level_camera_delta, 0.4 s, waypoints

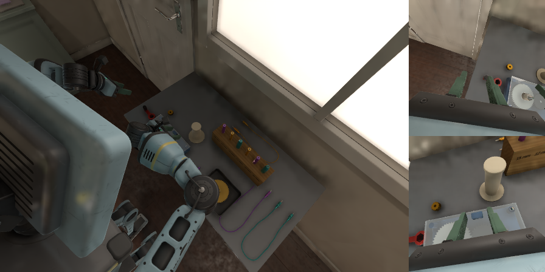R -122 733 376, 50 76 42, 66 -2 -75, 45. L -340 643 544, 40 81 44, 74 0 -68, 44. Base. Camera 1574, 1 90 44, 100 -2 0

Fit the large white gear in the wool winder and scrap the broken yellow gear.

R497458468497489502500 L518533493499522501497 B500500500
